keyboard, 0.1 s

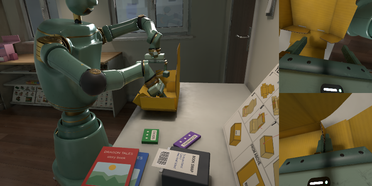R 114 402 847, 54 83 -13, -24 0 -97, 2. L 72 328 1113, -1 100 0, -97 -1 25, 110. Base. Camera 440, -2 37 93, 100 6 0

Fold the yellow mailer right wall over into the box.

R> f2 x2 L> d1 f5
